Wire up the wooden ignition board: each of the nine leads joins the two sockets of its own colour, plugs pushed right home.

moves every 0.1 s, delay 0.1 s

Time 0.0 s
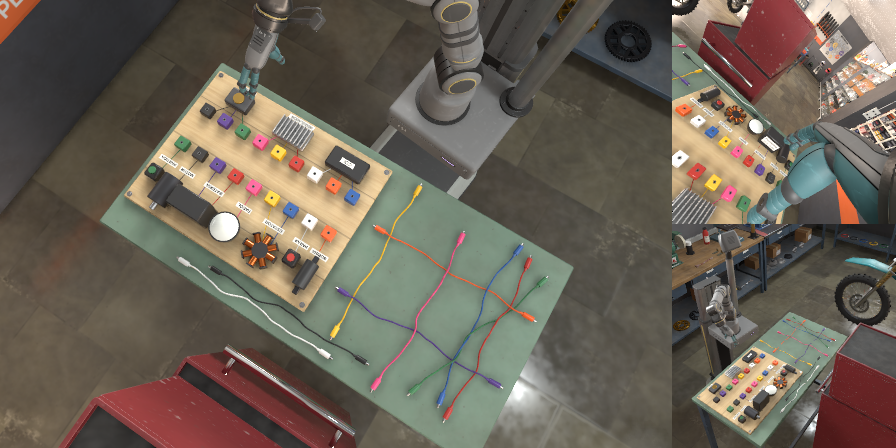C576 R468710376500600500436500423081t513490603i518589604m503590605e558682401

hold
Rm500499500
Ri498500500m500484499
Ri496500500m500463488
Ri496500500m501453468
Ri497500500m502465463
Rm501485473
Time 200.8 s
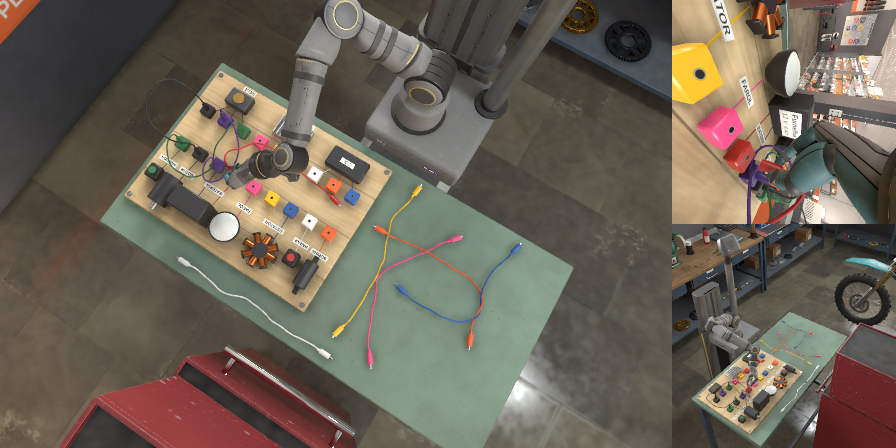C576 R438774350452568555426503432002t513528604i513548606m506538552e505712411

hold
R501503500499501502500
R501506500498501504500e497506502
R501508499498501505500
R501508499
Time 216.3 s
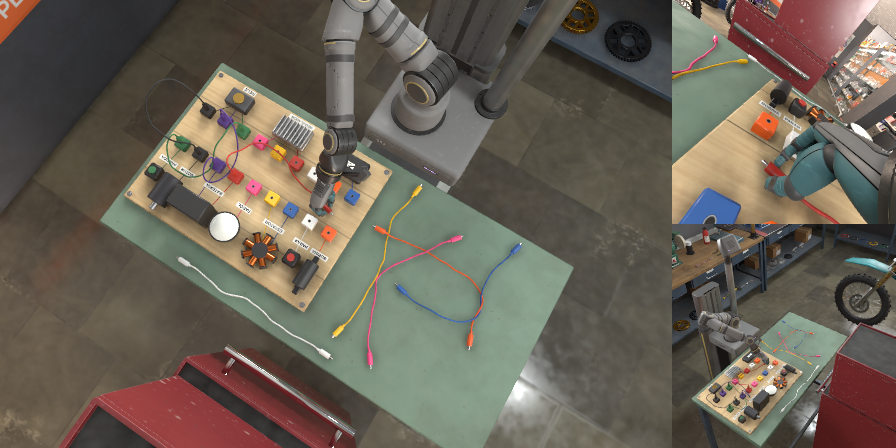C576 R497788327513598488433500426011t511520605i514550605m505537555e514707424

Rt501501500i499505500m500500506
R499500500499500499500i499503500m500501504
R499499501496500495500t500501500i499503500m500501503
R498498503491500490500
R497499504488500486500i500501500e501520524
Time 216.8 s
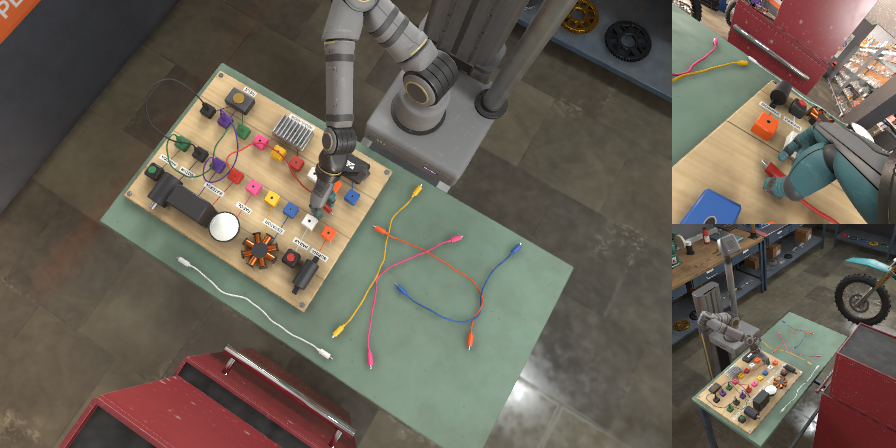C576 R497788327516598486433500426016t512520605i513559605m505536561e514707424

R496499504486501484500m500500501e499529528
R496500504485501483500e498537529
R496501504485501483500e498545530
R496502504486501483500
R496502504486500484500
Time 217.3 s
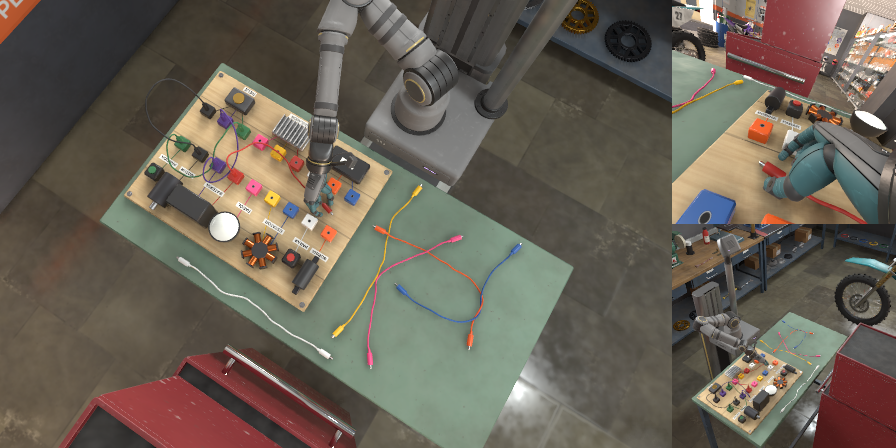C576 R496788328535588467433500426016t512520605i513560605m505536562e514718434

R497502504486500484500
R497502504486500485500
R498501502490500488500
R499500501494500493500
hold
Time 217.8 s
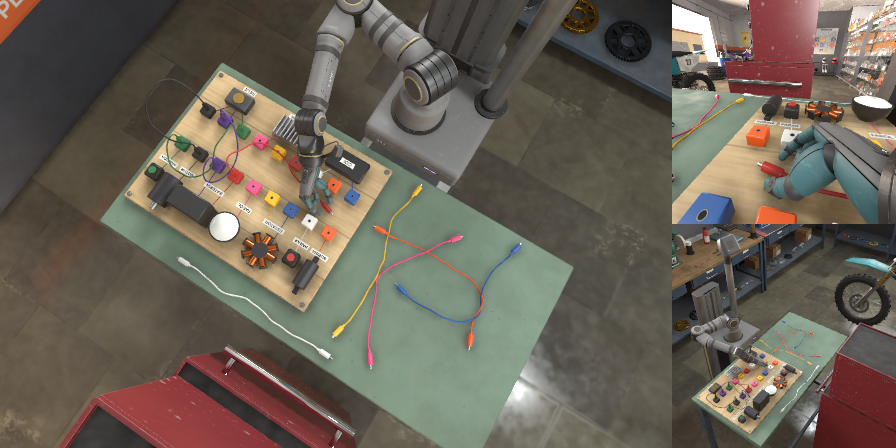C576 R496788330551572453432500426016t512520605i513560605m505536562e516741444

hold
hold
hold
R501503500500504500500
R501506501501508500500t500504500i500497500
R501506501501508500500t500506500i500495500
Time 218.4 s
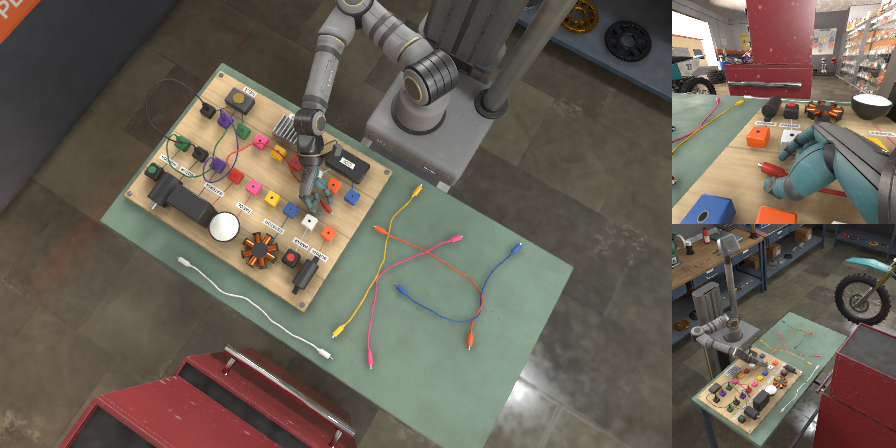C576 R496788330551571451431500428016t512520605i513560605m505536562e516743444

Ri500495500
Rt499505500i500495500
Rt499506500i500494500
Rt499506500i500494500
R501503500t499506499i500493499
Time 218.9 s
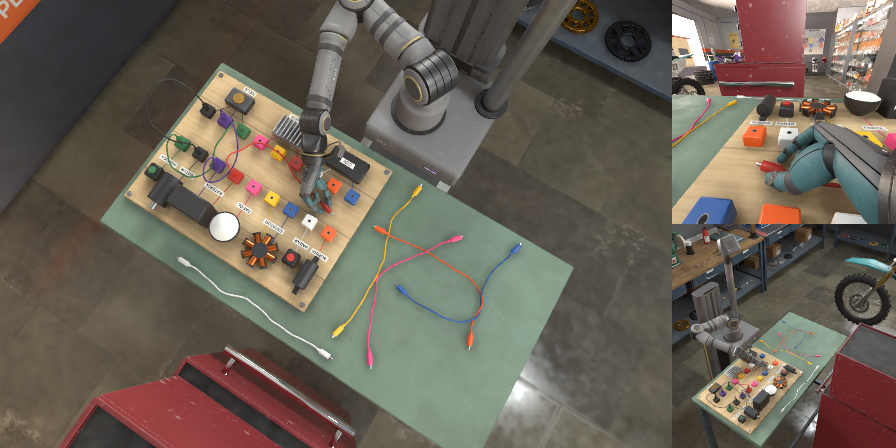C576 R496789330548571448427500432006t514527605i513555606m505536562e517738445

Rt499506499i500492499
Rt499506499i500492499
Rt499505498i500493498
Rt500512495i502486494m500500498
Rt502519492i504479491m500500497
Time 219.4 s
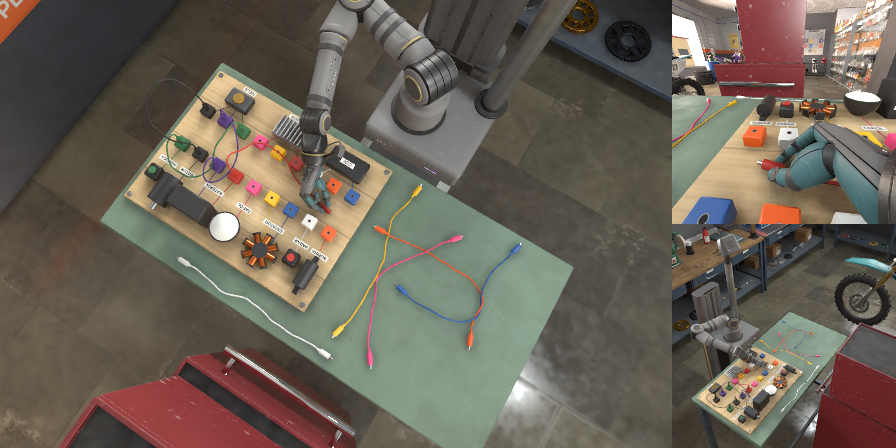C576 R496789330548571448427500432001t513531605i513552606m505536562e517738445

Rt502520492i504479491
Rm500500497
hold
Rm500500497
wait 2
R500493500m500500498
R500483500
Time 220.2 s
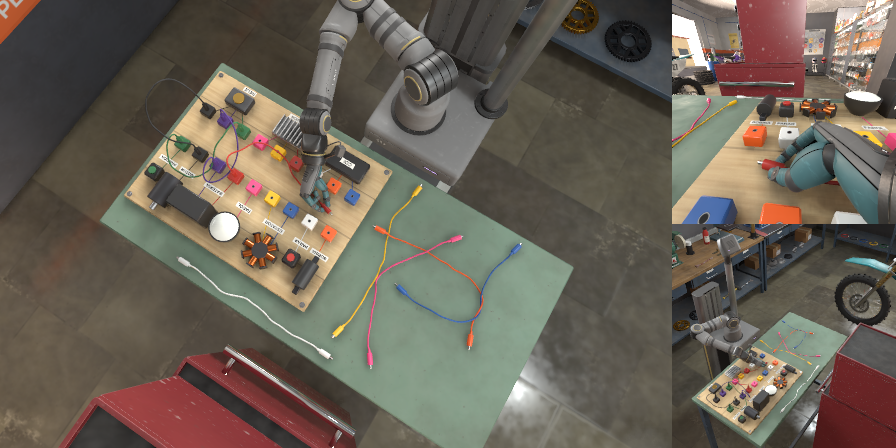C576 R496789330548571448427500432000t514531604i513550605m505537556e517738445

R500473499
R500469499t501513495i503486495m500500498
R500468499t500508497i501491497
R500468499m500501498
R500468500
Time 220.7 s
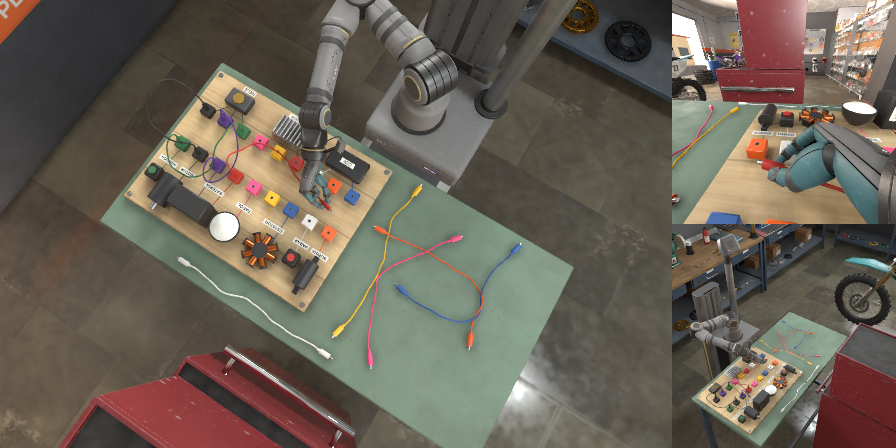C576 R496780330548571449427500432000t513531604i513551605m505537554e518735445

R500470499
R500478500e503492500
hold
hold
hold
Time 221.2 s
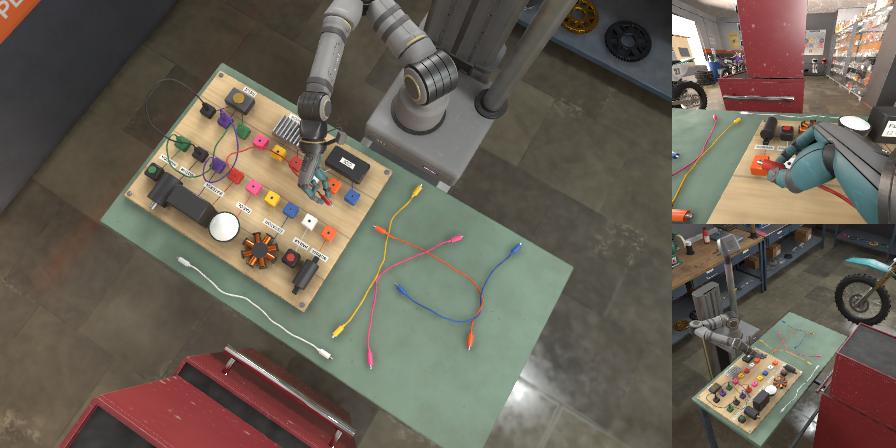C576 R496770330548571449427501432001t513530604i513551605m505538553e520732446

hold
R499500499
R498500498 B499500500
R497500497 B497501500
R495500497 B496502500
R494500496 B494503500
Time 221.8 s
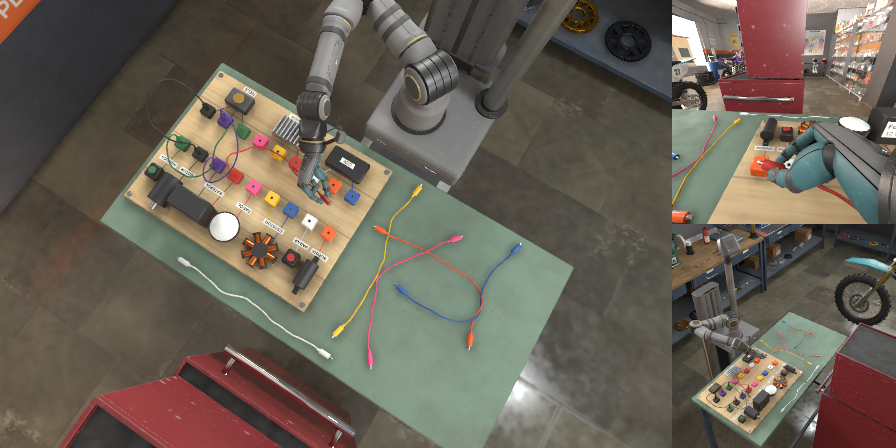C576 R496769330548571449427500432001t513530604i513551605m505538553e520732446

R491500494 B492504500
R489500493 B490505500
R488499492 B489506500
R486500491 B488506500
R485500490 B487507499
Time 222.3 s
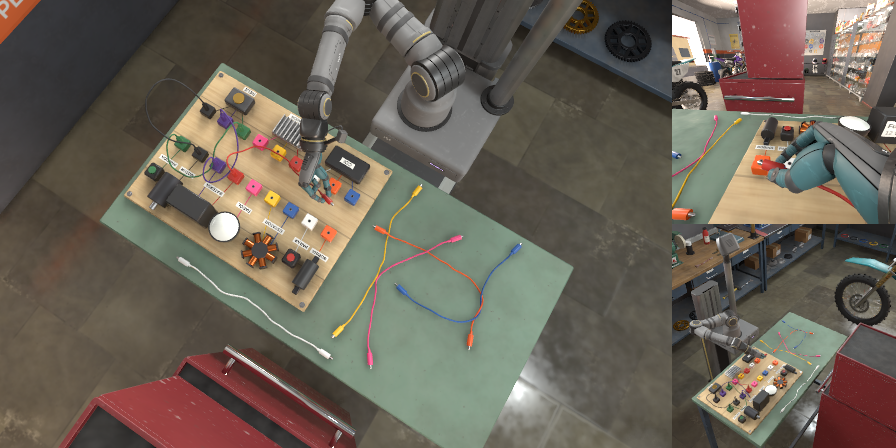C576 R497769330548571449427501432001t513530604i513551605m505538553e521733446

R483500489 B486507499
R483500488 B485507500
R482500488 B485507500
R481500488 B485508500
R481500488 B485508500
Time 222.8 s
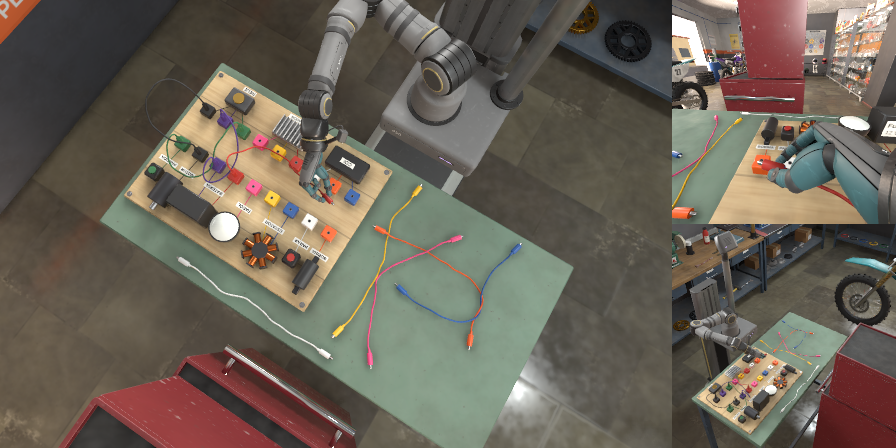C576 R497769331548571449427500432001t513530604i513551605m505538553e523734446

R482500488 B485508500
R482500489 B485507500
R483500489 B486507500
R484500490 B487507500
R485500490 B488506499
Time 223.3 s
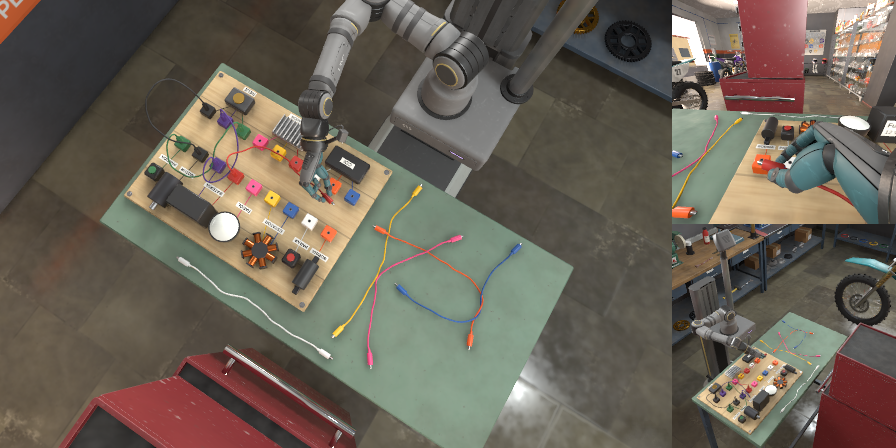C576 R497769331548571449427501432001t513530604i513551605m505538553e526737445

R486500491t502510497 B489505499
R488500492 B491504500
R490500493 B493504500
R492500494 B494503500
R494500496 B496502500
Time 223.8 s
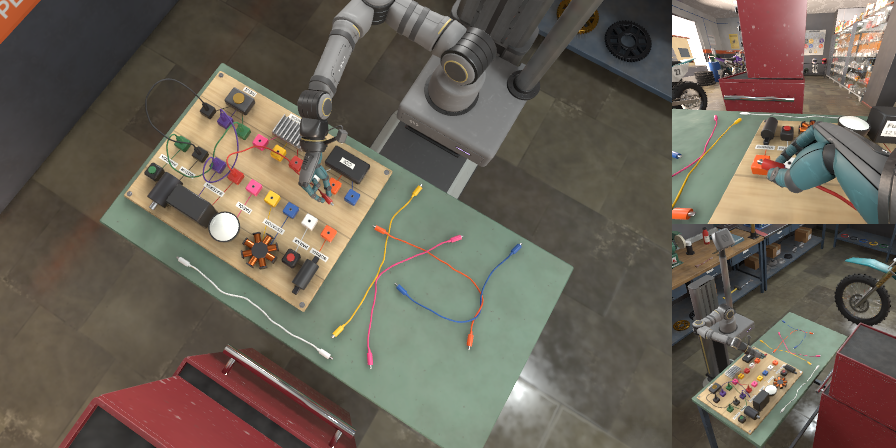C576 R496769331548571449427501432001t514530604i513551605m505538553e528738444

R496499498
hold
hold
hold
hold
R499498502503499503500
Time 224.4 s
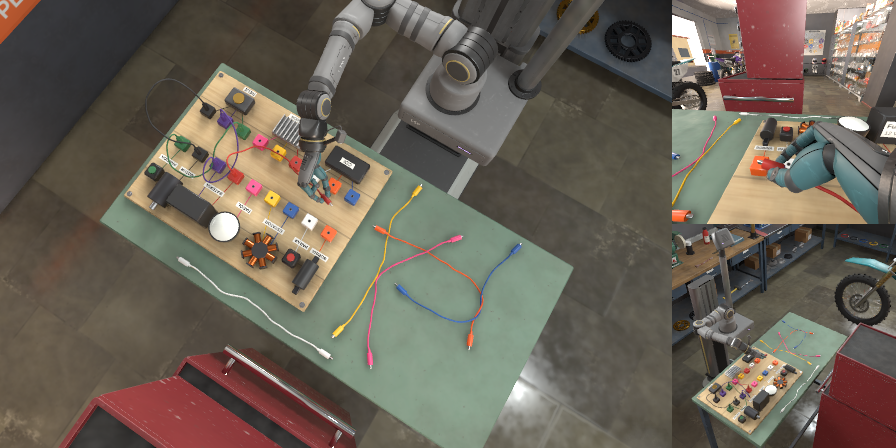C576 R496769330548571449427500432001t514530604i513551605m505538553e528738443

R497496504507499507500
R495493507511498511500
R494491509514497514500
R493491511516496516500
R492491512517496517500
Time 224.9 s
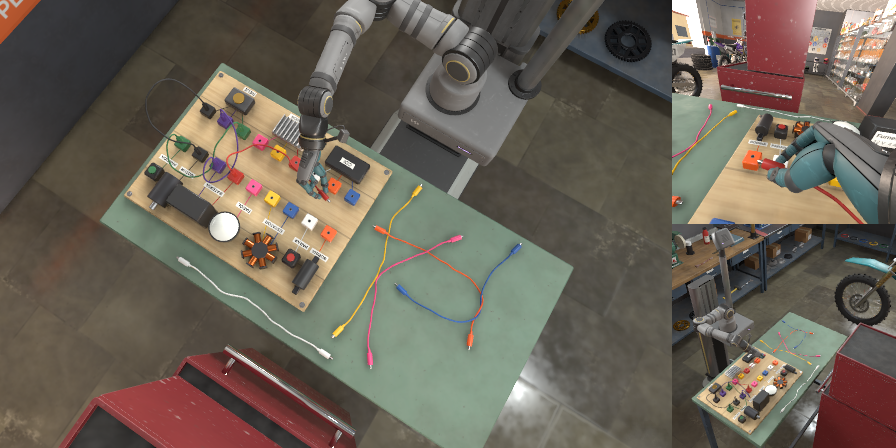C576 R494768333541581459428500430001t514530604i513551605m505538553e528732442

R492492512517496518500
R492493512517496518500
R492494512516496518500
R492495512516496518500t500509497
R492496513516496519500
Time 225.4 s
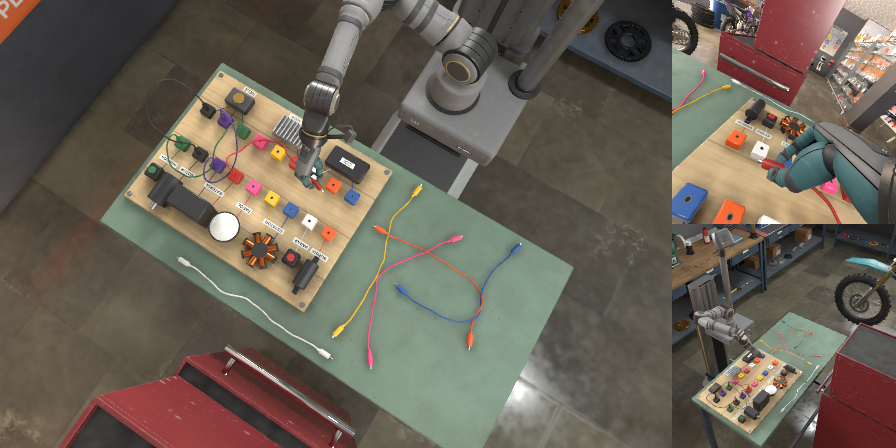C576 R490765339521596481432500426001t514530604i513551605m505538553e531721439

R492496513516496519500
R492497513516496519500
R492498513515496519500
R492499513515496519500
R492499513515496519500
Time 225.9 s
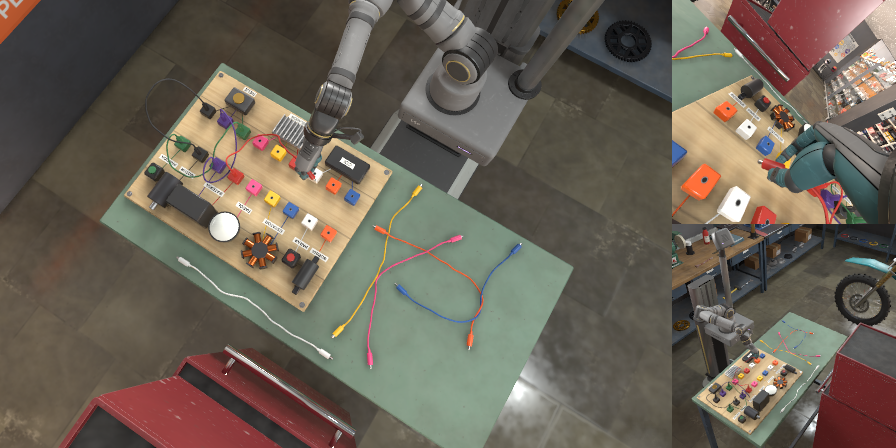C576 R487764345496600503436500423001t514530604i513551605m505538553e535711437

R492500513515496519500
R492501513515496520500
R492502513514496520500
R492503513514496520500
R492505514514496520500
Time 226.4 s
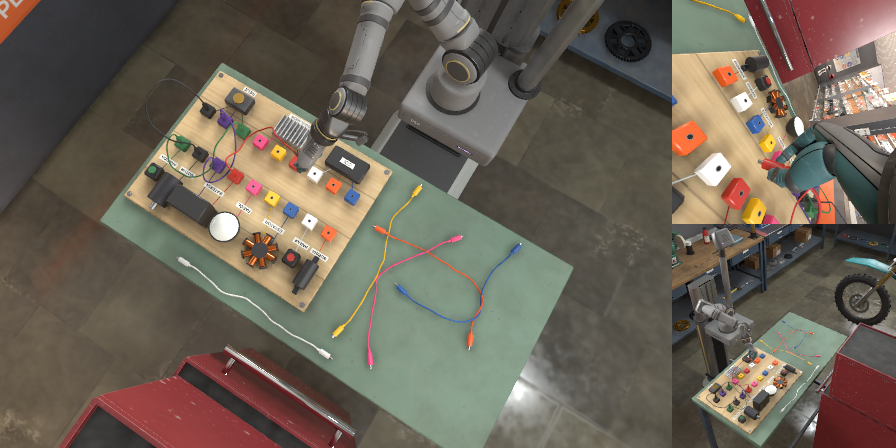C576 R483764351470593522441500420001t514530604i513551605m505538553e540702433

R492506513514496520500
R493509513514496520500
R494511511513497520500
R495517509510497516500
R496521507506498511500
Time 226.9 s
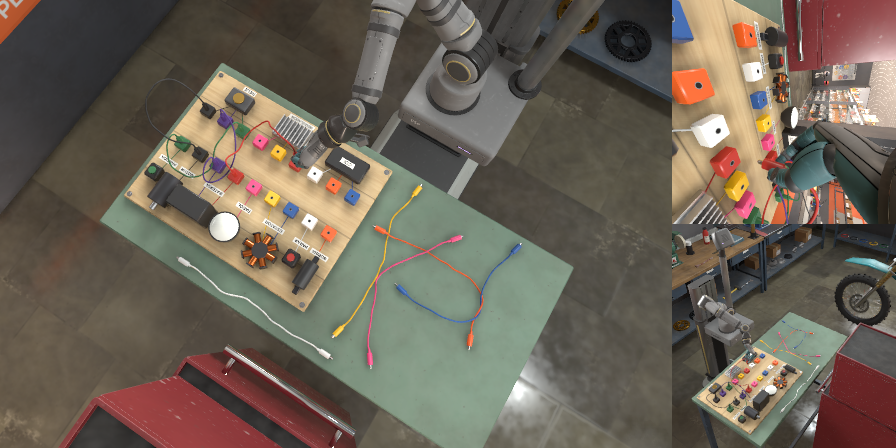C576 R479767357446575537445501417001t514530604i513551605m505538553e544697429

R497520504503499506500
R498516503e490509499
R499511500
R500508500
hold
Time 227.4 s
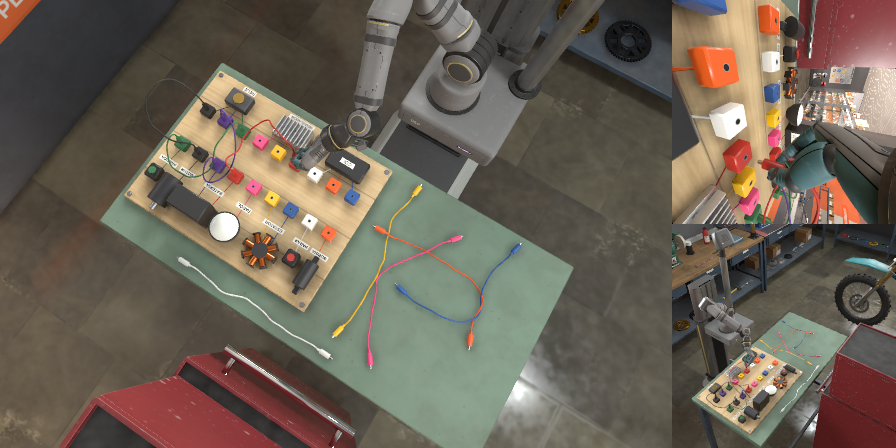C576 R478774359440570539445500416001t514530604i513551605m505538553e541699427

R500502500
hold
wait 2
R500503500499499498500
R500506501498499497500
R500508501498499497500
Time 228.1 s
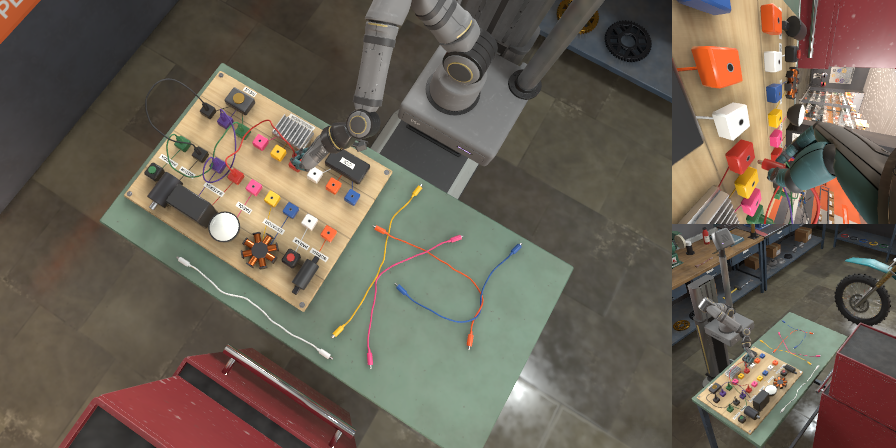C576 R478775359440570539446500416001t514530604i513551605m505538553e540699427

R499508501
R499508500
R499507500
R500506500
R501505500500499500500
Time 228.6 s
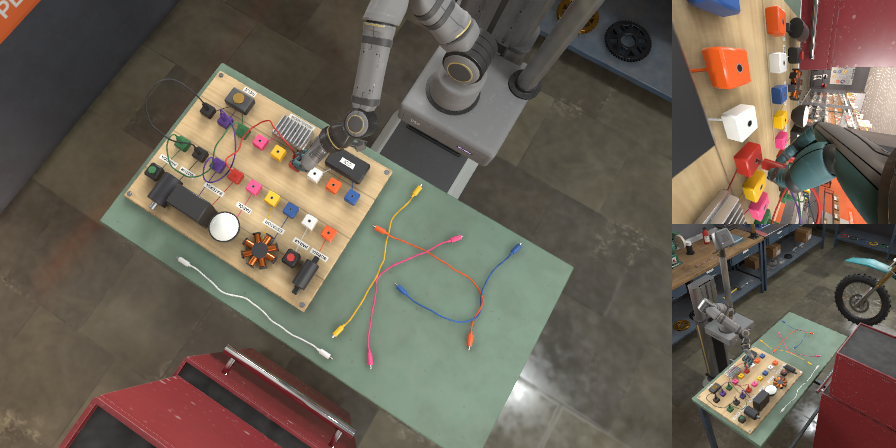C576 R478778359441572537446500416001t514530604i513551605m505538553e539701428

R501505501500492500500
R501505502500485499500t500510497i502490497e505503518
R500505504500479499500t500512496i502488496e508504525
R500505504500476499500t501514495i502485495
R500505504500475500500t502516494i503483494
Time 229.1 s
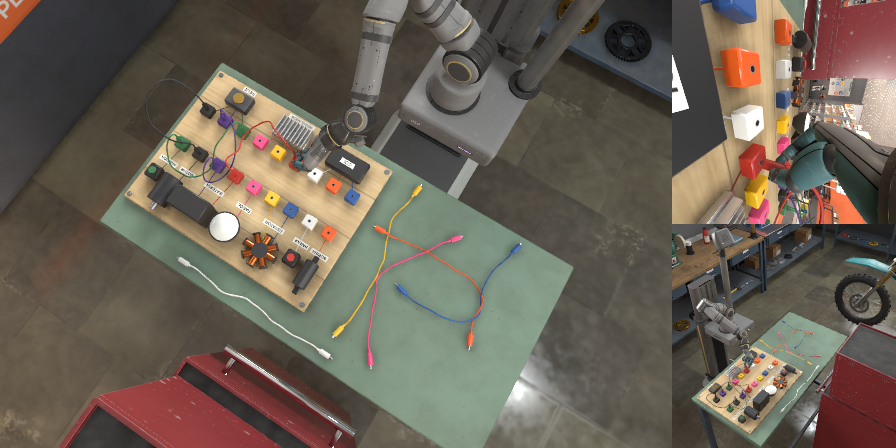C576 R478779359437572530457500410001t512531604i513551605m505538553e540702432

R500504504500474500500t503517493i504481492
R500504504500475500500t503519492i504479491
R499504504500478499500
R499504503500492499500t505518493
R498503501500506500500t507518492e496503499
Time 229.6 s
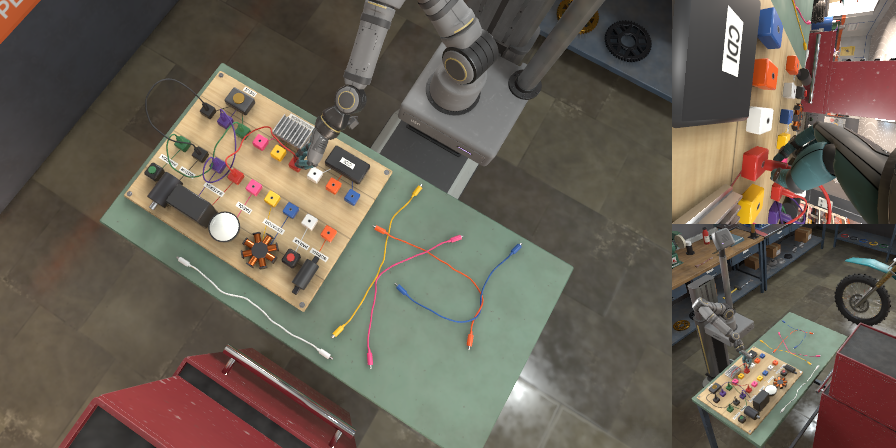C576 R479780359431572507489500401000t510532604i515551606m505538553e544703440

R499503499500518500500e491503492
R499503498501523500500
R499503497501525500500e486502481
R499503497501526500500
R499503498500526500500t508520492i504481492
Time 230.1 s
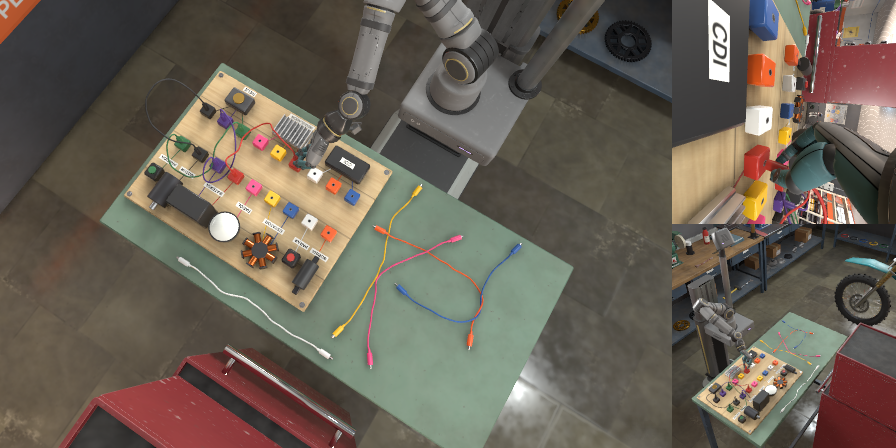C576 R479780359433572519472499404000t510531604i513550605m505538553e541703437

R499503498500524499500
R499503500500511499500
R499504501501497500500e500502504
R499504502501491500500
R499504502
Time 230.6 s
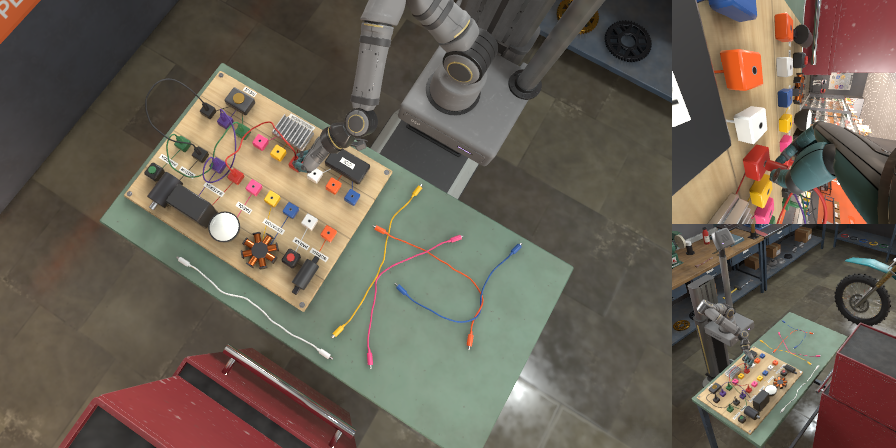C576 R479781359440572533451499413000t511531604i513550605m505538553e538703430

hold
hold
hold
R499504502500492499500t508523490i504478490
R499505503500485499500t509529485i506472485
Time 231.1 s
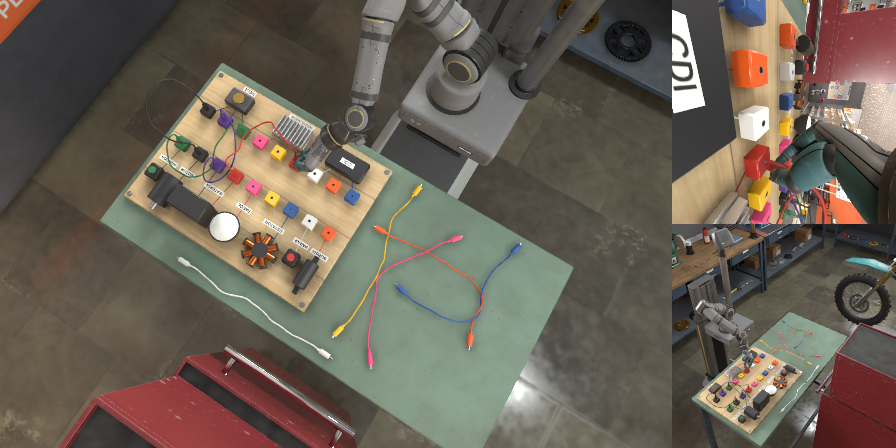C576 R479781359437572530457500410000t511531604i513551605m505538553e539703432

R498505504500478499500t509529484i506471484
R498506504500475499500t509529484e508506523
R498506504500474499500e507507522
R498506503500477499500e505508519
R498505502500490500500e501506509
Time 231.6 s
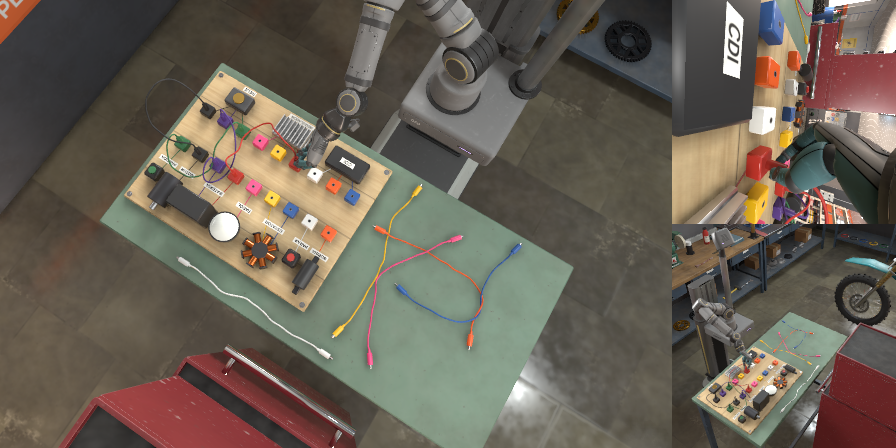C576 R479781360432572510485500401000t513532604i513551605m505538553e542703439

R499505500500505500500e496504500
R499505498500517500500e491503490
R499505497500523499500e487503484
R499505497501525499500e485503480
R499505498501523499500
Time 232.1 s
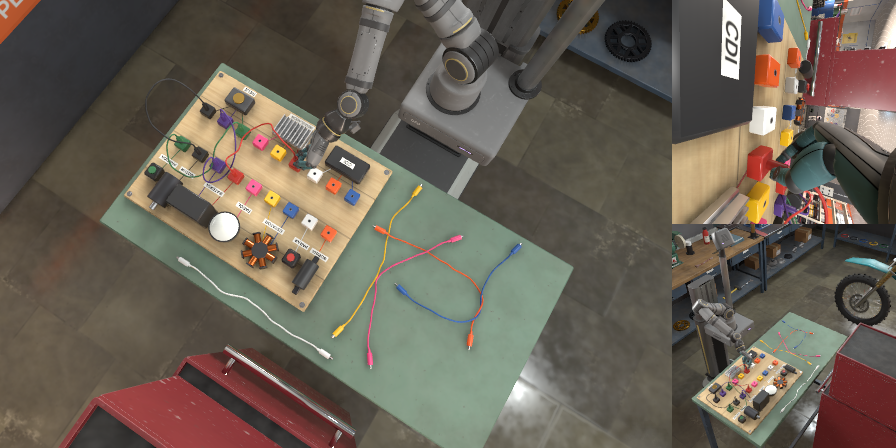C576 R479782359433572516475499403000t512533603i513551605m505538553e541704439

R499506500501511500500
R499506502500496500500
R499506503500484500500
R499506504500479499500t511528485
R499504503501483499500
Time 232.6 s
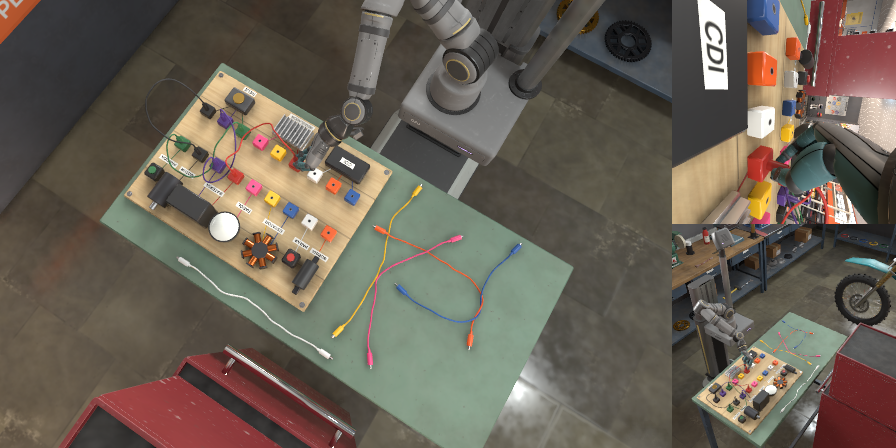C576 R479782359433572519472499404000t511533603i513551605m505538553e540705436

R498502502t509522490i505477490
R498501501t502507498i501491498
R498500500t498499500i500500499e501502503
R498499500t498498500i500500499e500502503
Rt499498500i500501500e500502503
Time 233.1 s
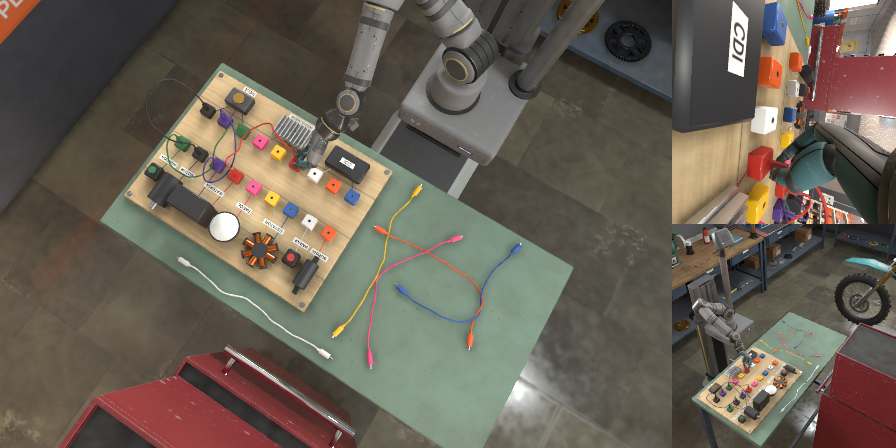C576 R479782360432572512483500401001t512531604i513553606m505538553e542703439

Rt499498500i500501500
Rt500493500i500504500m500500501
Rt500491500i500506499m500500502
Rt501493501i500504500m500499506
Ri500501500m500500505
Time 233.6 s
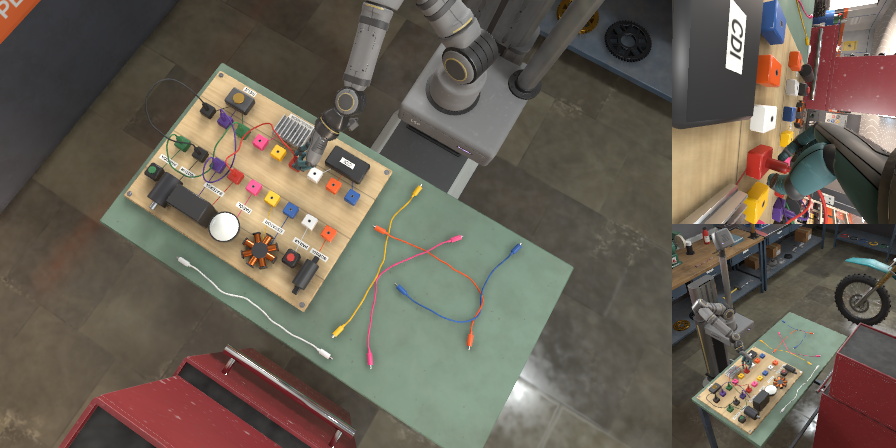C576 R478781360432572512483500401012t511524604i513558605m505537554e542704440

R501499499t501496500i500501500m500500505
R504496499t501497500m500500502
R507491498m500500502
R511487498m500500502
R514483498
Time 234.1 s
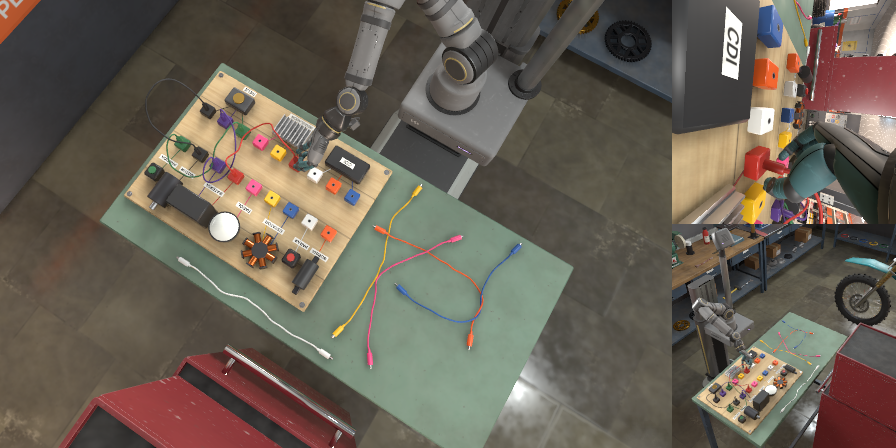C576 R479780359432572512483500401017t513519604i513560605m505537560e543703439

R518480497m500500502
R519478497
R516483497
R510489498
hold
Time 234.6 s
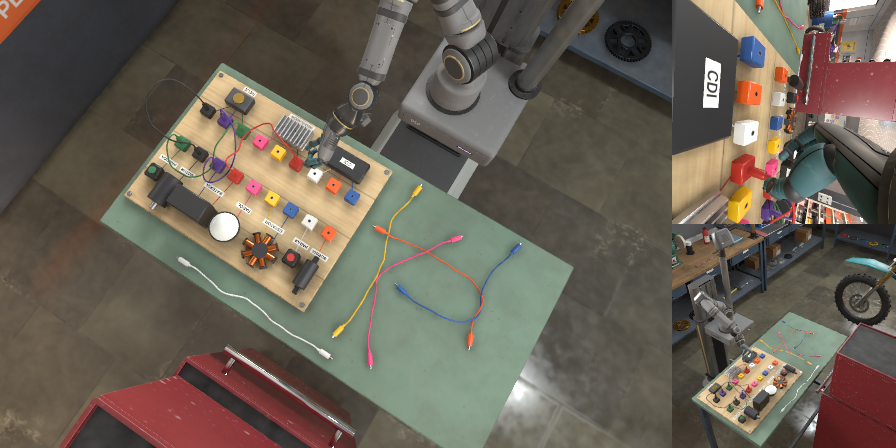C576 R486772358432572512483500401017t513519604i513560605m505537562e551695437

hold
hold
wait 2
R504482499
R508466499e540474486
R511456498e556467477
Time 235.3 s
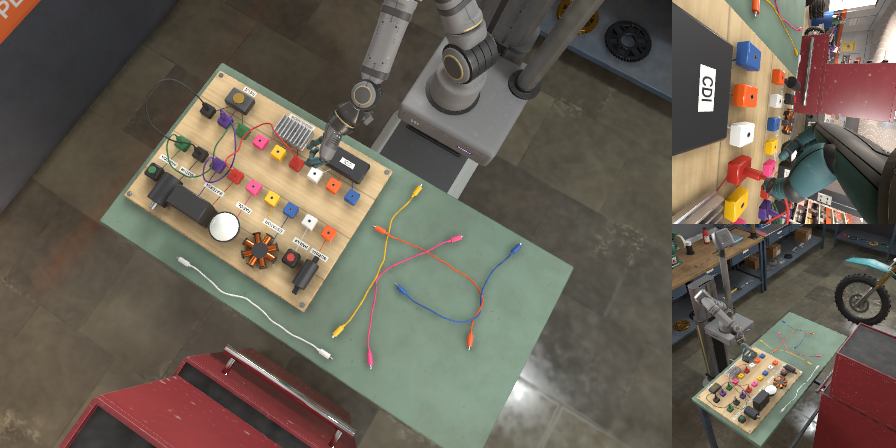C576 R487769358432572512483500401017t513519604i513560605m505537562e554693436

R512457498e558471473
R510465497e553477471
R507478497e536486478
Re519493487
hold
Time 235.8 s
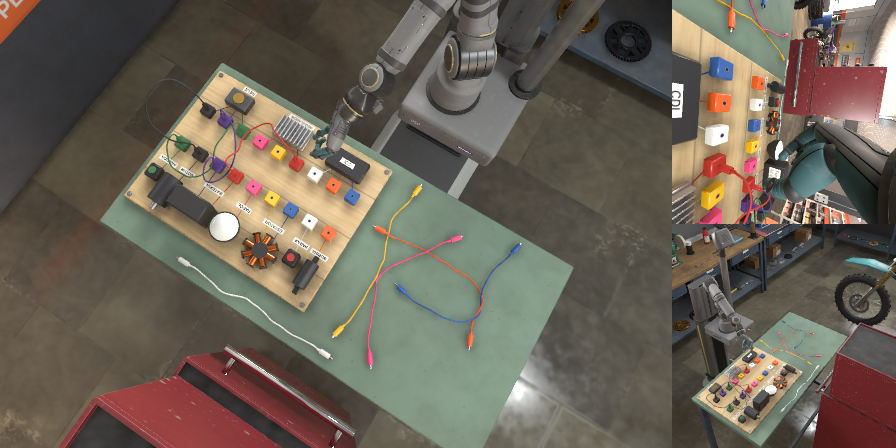C576 R491755358432572512483501401017t513519604i513560605m505537562e575682426

hold
R499499500499500500500
hold
hold
hold
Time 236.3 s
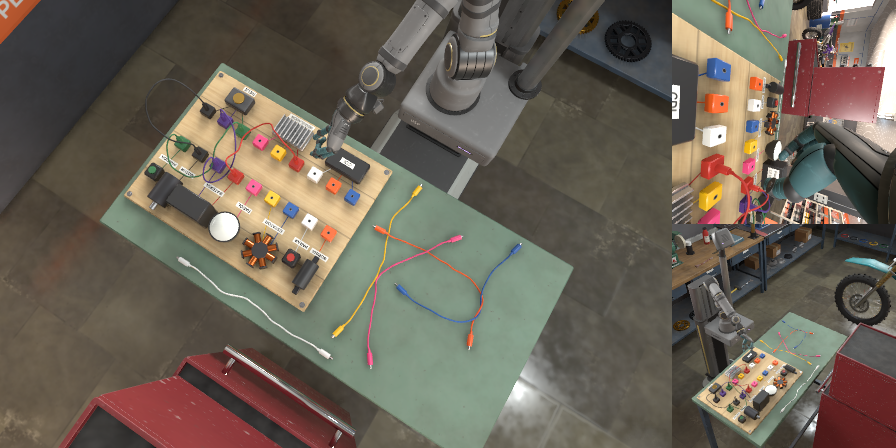C576 R491754357432572511483500401017t513519604i513560605m505537562e576681425

hold
R500499497
R502496491497498499500
R506490480492495498500
R511482467487492496500
R518475454481489493500e489504508
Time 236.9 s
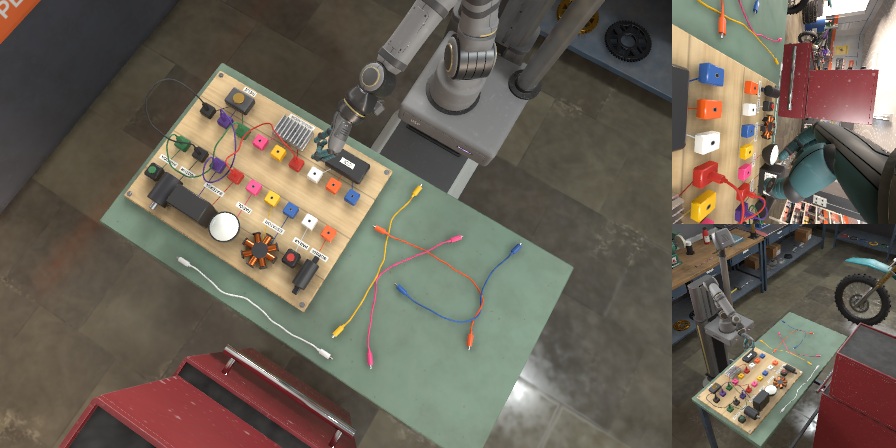C576 R492753354432573506486495401017t513519604i513560605m505537562e576681425

R528469442477485489500e484505509
R539464435474482484500e478508511
R551461432474478478500e472510510
R562461433476475472500e466512508
R572464438480471467500e459515504
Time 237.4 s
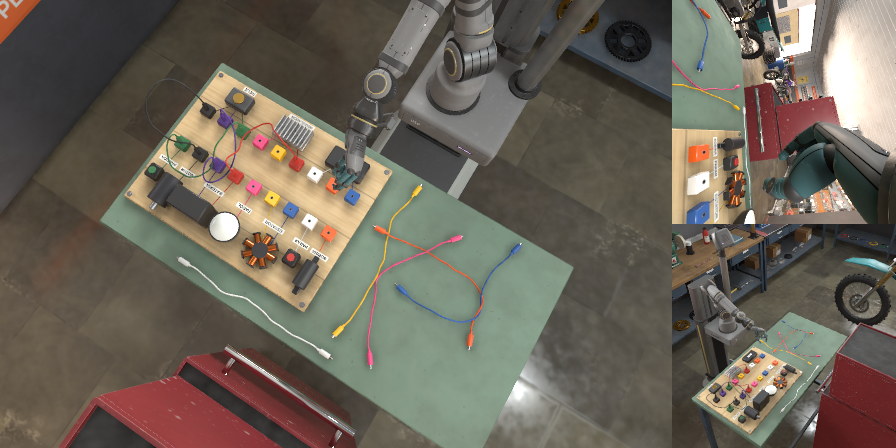C576 R506740329449580468503465406017t513519604i513560605m505537562e570683428

R579470445486469463500e454517497
R584479455493468459500e451520490
R585489465502469458500e450521481
R583499475511470459500e452523473
R578509484520472462500e455524466
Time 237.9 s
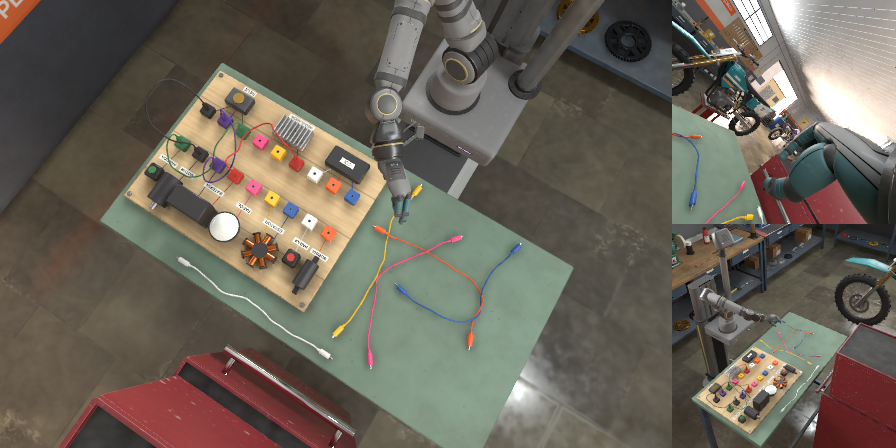C576 R539730308511584447515446417017t513519604i513560605m505537562e553689427

R571518491527475466500e461524460
R564524496532478471500e467523456
R556529499534482477500e474522455
R548531501534485483500e480520456
R540531502531488489500e486518460
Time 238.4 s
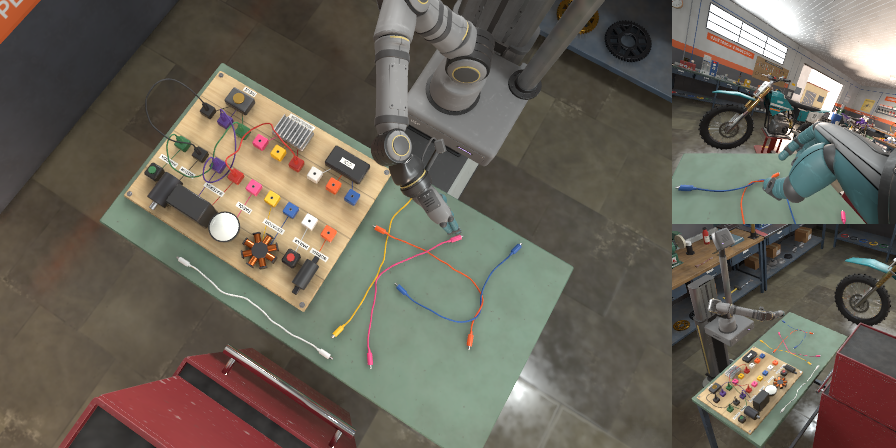C576 R567738305559580489524470408017t513519604i513560605m505537562e538698413

R532528503527491493500e491515465
R524523503522494496500e495512473
R516516503516496498500e498508481
R509509502e499505489
hold
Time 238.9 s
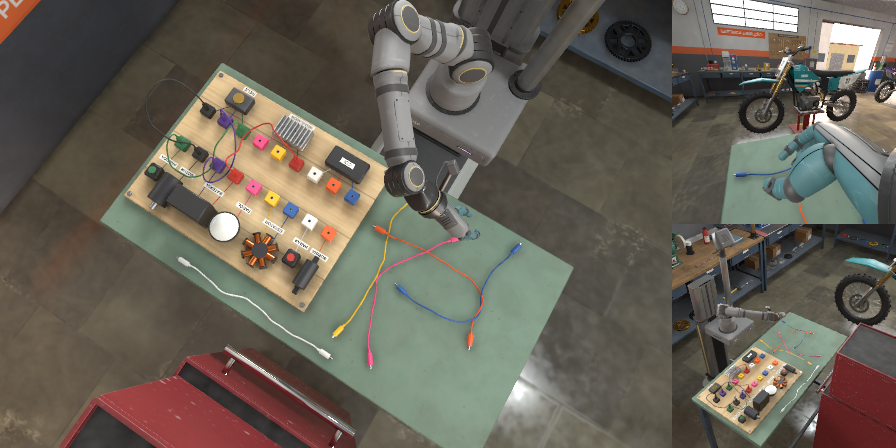C576 R579748307566572521533498406017t513519604i513560605m505537562e533704399

hold
hold
R499503500
R499518500
R499534500
R500544500
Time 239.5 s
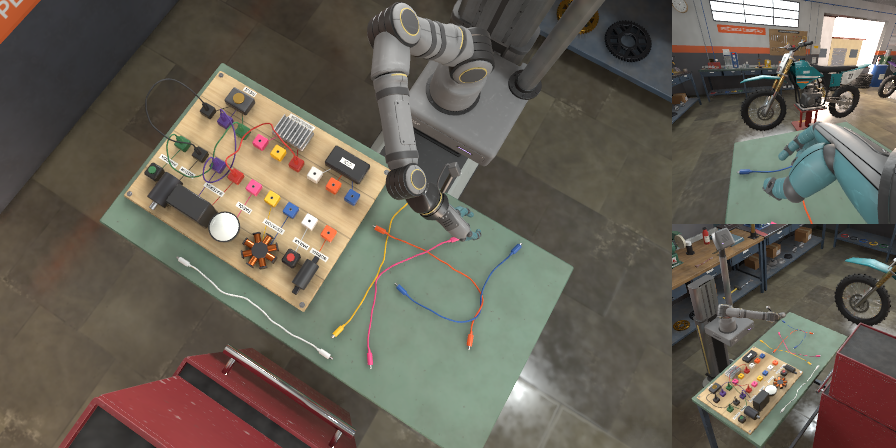C576 R579749307566572523533500406017t513519604i513560605m505537562e533705398

R500543500
R500536500
R499528500
R500518500
R500511500
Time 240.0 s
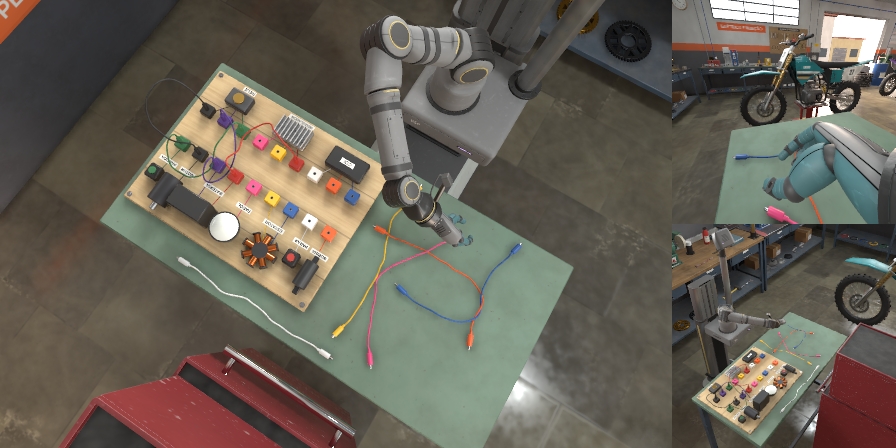C576 R579765307566572523533500406017t513519604i513560605m505537562e529712395

hold
hold
hold
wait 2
R499513500
R499528500
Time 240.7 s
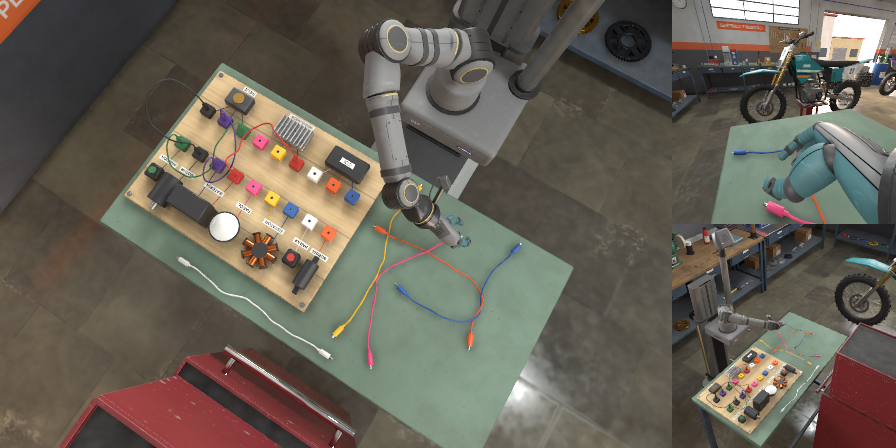C576 R579768307566572523533500406017t513519604i513560605m505537562e529713395

R499543501501499499500
R499550501
R499548500
R499541500
R499530500
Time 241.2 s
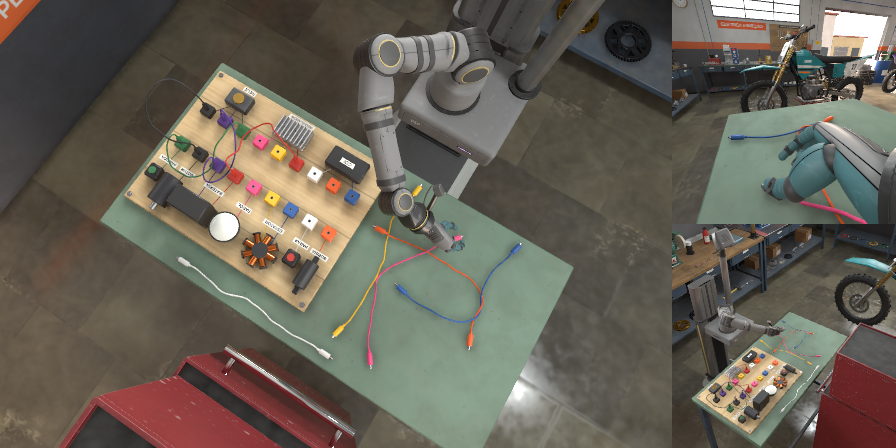C576 R579782307566571524534500406017t513519604i513560605m505537562e526721391

R499520500
R499512500
R500507500
hold
hold
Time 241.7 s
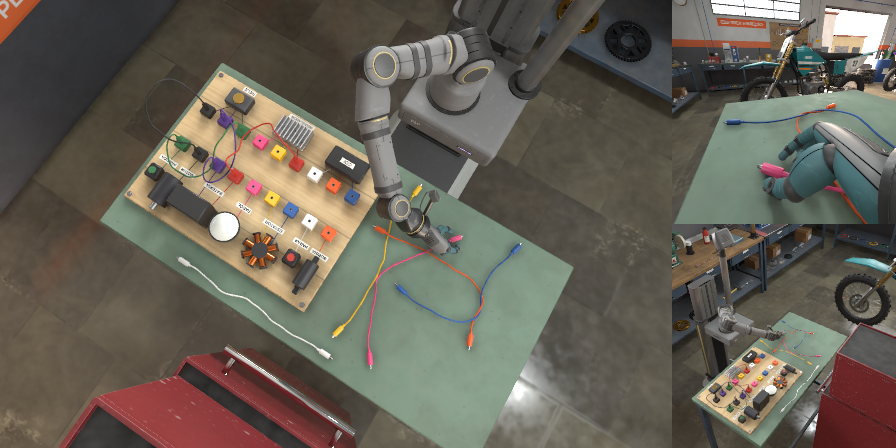C576 R579791307566571524534500406017t513519604i513560605m505537562e525726389

hold
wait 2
R499503501
R499505501t500502500i500498500
R499505501t500505500i500496500
Ri500496500
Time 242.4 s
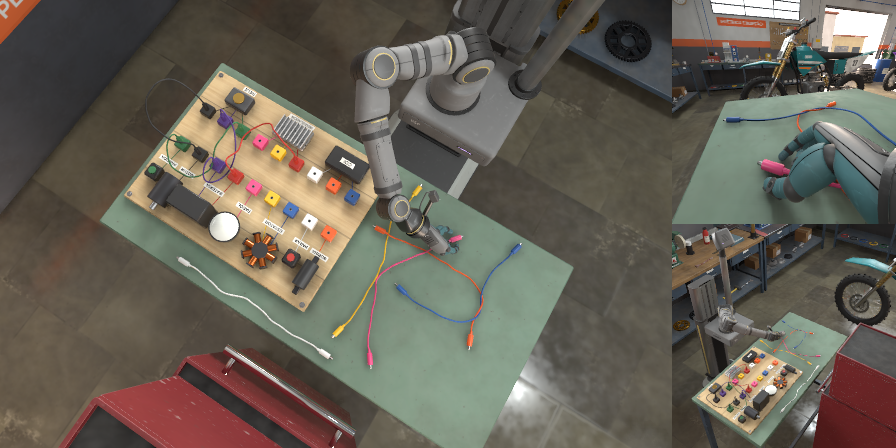C576 R579793308566571524534500406016t513520604i513559605m505537562e525726389

Rt499504500i500495500
Rt499504500i500495500
Rt499504500i500494500
Rt499504500i500494500
Rt499504500i500493500
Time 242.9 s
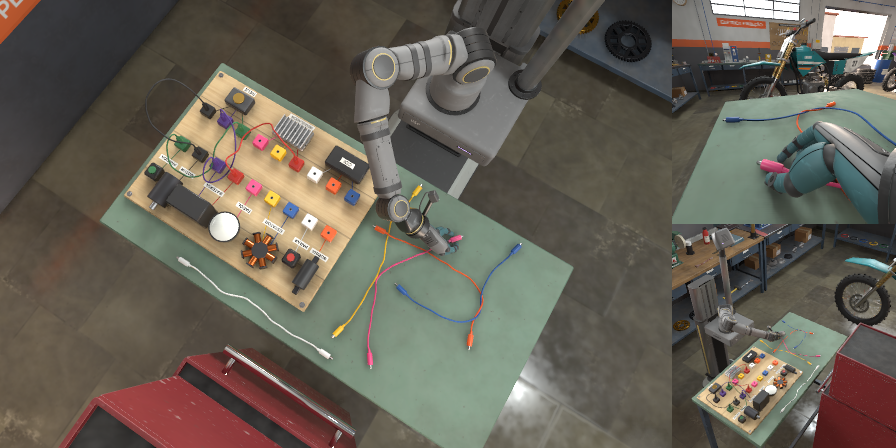C576 R579793307566571524534500406009t513525605i513556606m505537562e525726389

Rt499505500i500492499
Rt499505500i500490499
Rt499505500i500491499
Rt500505498i501493497
Rt501512495i503486494m500500498
